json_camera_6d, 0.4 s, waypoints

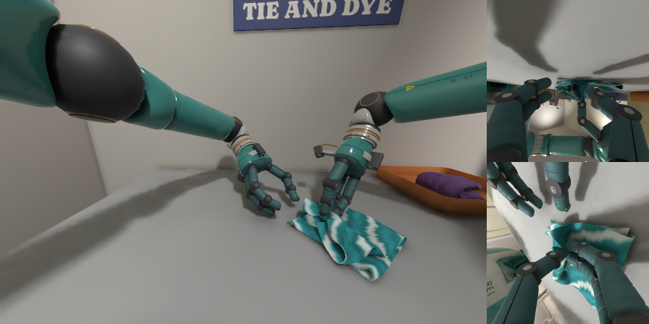R 161 90 311, -50 86 -14, 61 46 65, 0, tips 0 -9 147, 12 5 147, -12 5 148. L 83 80 341, 50 73 -47, 79 -17 59, 50, tips 0 34 145, 12 -33 146, -12 -33 146. Base. Head 6 17. Camera 208, 0 -96 -29
{"right": {"position": [0.161, 0.090, 0.311], "rotation": [-0.620, -0.239, 0.747, 0.605, 0.460, 0.649], "gripper": 0.000, "thumb": [0.000, -0.009, 0.147], "index": [0.012, 0.005, 0.147], "middle": [-0.012, 0.005, 0.148]}, "left": {"position": [0.083, 0.080, 0.341], "rotation": [-0.344, 0.665, 0.663, 0.792, -0.174, 0.585], "gripper": 0.050, "thumb": [0.000, 0.034, 0.145], "index": [0.012, -0.033, 0.146], "middle": [-0.012, -0.033, 0.146]}, "base": [0.000, 0.000, 0.000], "head": [0.102, 0.298]}

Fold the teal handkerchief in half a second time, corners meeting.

{"right": {"position": [0.147, 0.088, 0.302], "rotation": [-0.701, -0.217, 0.679, 0.487, 0.549, 0.679], "gripper": 0.000, "thumb": [0.000, 0.004, 0.141], "index": [0.012, -0.003, 0.143], "middle": [-0.012, -0.007, 0.143]}, "left": {"position": [0.083, 0.080, 0.341], "rotation": [-0.343, 0.665, 0.663, 0.792, -0.174, 0.585], "gripper": 0.050, "thumb": [0.000, 0.034, 0.145], "index": [0.012, -0.033, 0.146], "middle": [-0.012, -0.033, 0.146]}, "base": [0.000, 0.000, 0.000], "head": [0.102, 0.298]}
